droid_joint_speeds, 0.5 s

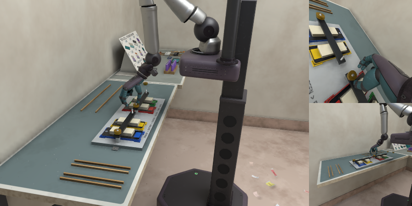R joints -22 52 2 133 -12 -42 -4, 366 181 66, 0 0 -100, 79 62 0, 41, tips 15 19 125, 24 74 125, 6 75 125, -9 40 66, -21 39 60. Torso joints 794. Base. Camera -136 1280 573, 30 -87 -39, -94 -33 1

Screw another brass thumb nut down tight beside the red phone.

[-0.05, 0.01, 0.02, 0.03, 0.07, -0.04, -0.01, 0.58, 0.000, 0.000, 0.000, 0.000, 0.000, 0.000, 0.000, 0.000, 0.000, 0.000, 0.000, 0.000, 0.000, 0.000, 0.000, 0.000, 0.000, 0.000, 0.000]
